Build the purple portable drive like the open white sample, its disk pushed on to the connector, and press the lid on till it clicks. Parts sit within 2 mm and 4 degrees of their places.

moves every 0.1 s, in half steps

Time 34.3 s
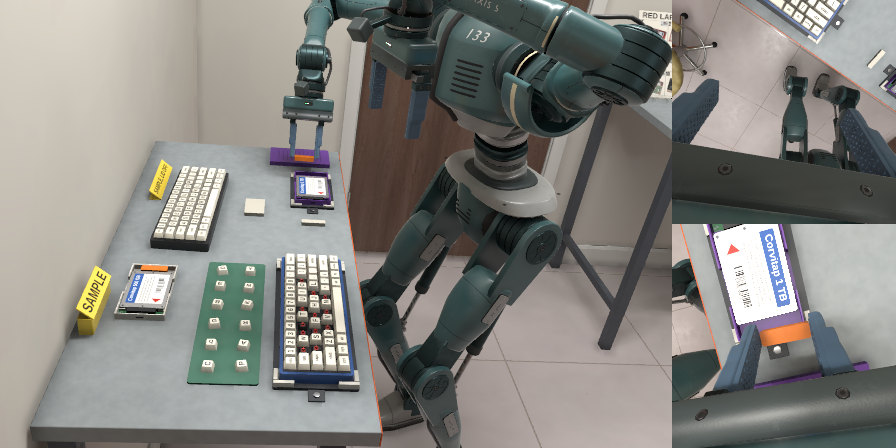C530 R498652584501590456400500498044e504586681 L529586481499600500461500592110e596550452

R523528482
R507518492501498498500
hold
R498500499
hold
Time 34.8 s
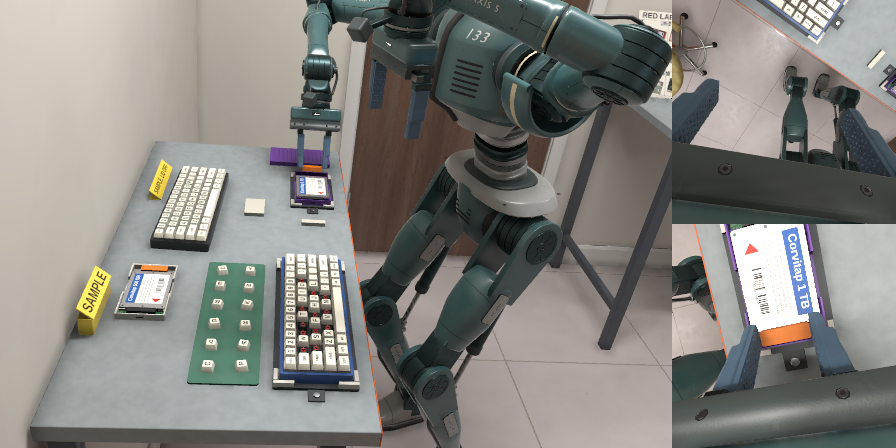C530 R503656581503590456400501495044e502588678 L529586481499600499461500592110e596550452

hold
R498506499497500501500
R498510499
R500514500
R500512500
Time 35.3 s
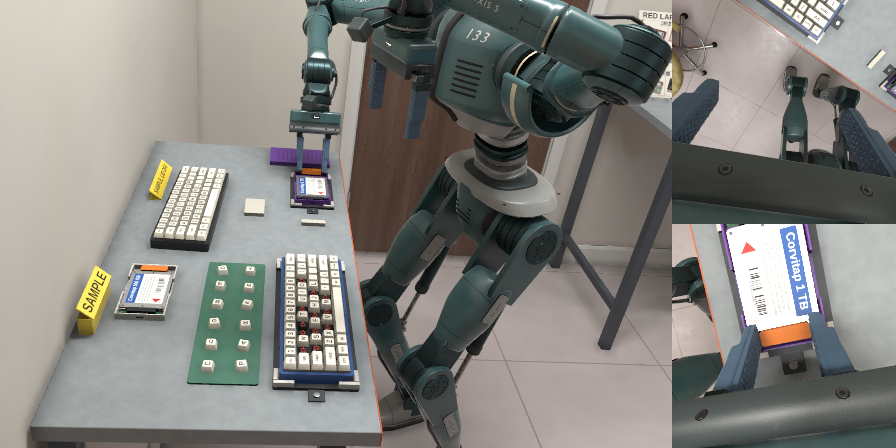C530 R503658581503589455400501495044e502589678 L529586481499600500461500592110e596550452

R499508502
R500502506
R499500508
R500500506
R501502504506500500500
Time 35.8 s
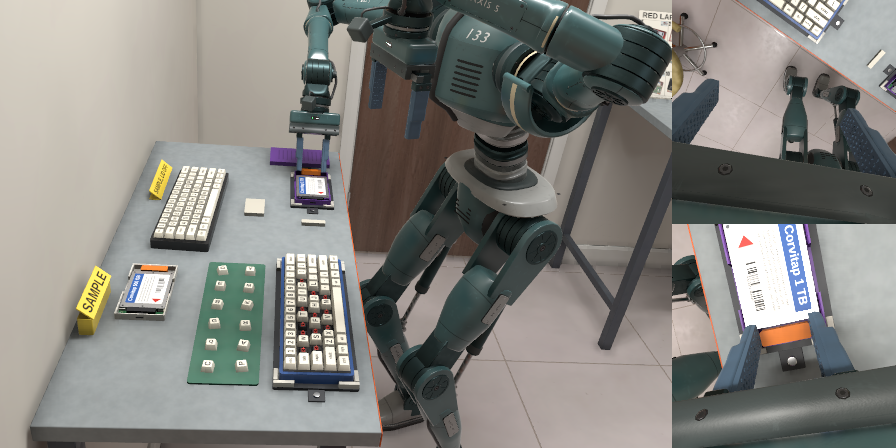C530 R503659582503589455400501495044e503589679 L529586481499600500461500592110e596550452

R499504502515500501500
R500506500516500501500
R500506500513500500500
R501508498
R501508498
